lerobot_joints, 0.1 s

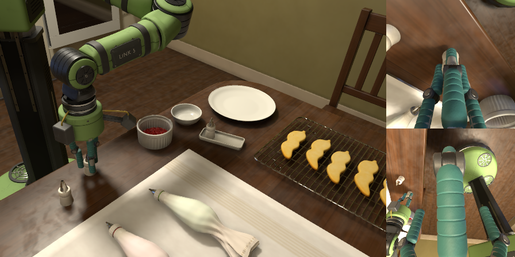R joints 109 11 -87 79 -73 100 -111, 477 2 295, 0 0 -100, 0 -100 0, 102. L joints 51 68 -66 116 72 -85 -14, 396 303 29, 0 0 -100, -87 -50 0, 22. Torso joints 661. Camera 975 457 551, -80 10 -59, 8 100 6
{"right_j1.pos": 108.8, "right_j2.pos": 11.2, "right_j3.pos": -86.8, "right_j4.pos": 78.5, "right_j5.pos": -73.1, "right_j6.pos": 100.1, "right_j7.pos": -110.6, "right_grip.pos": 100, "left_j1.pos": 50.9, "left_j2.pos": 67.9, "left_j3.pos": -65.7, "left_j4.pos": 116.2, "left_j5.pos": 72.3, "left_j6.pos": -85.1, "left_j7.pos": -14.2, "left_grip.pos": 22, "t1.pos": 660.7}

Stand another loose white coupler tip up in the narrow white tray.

{"right_j1.pos": 108.8, "right_j2.pos": 11.2, "right_j3.pos": -86.8, "right_j4.pos": 78.6, "right_j5.pos": -73.1, "right_j6.pos": 100.1, "right_j7.pos": -110.6, "right_grip.pos": 100, "left_j1.pos": 54.8, "left_j2.pos": 70.5, "left_j3.pos": -62.5, "left_j4.pos": 118.8, "left_j5.pos": 77.5, "left_j6.pos": -90.1, "left_j7.pos": -13.6, "left_grip.pos": 18, "t1.pos": 660.7}
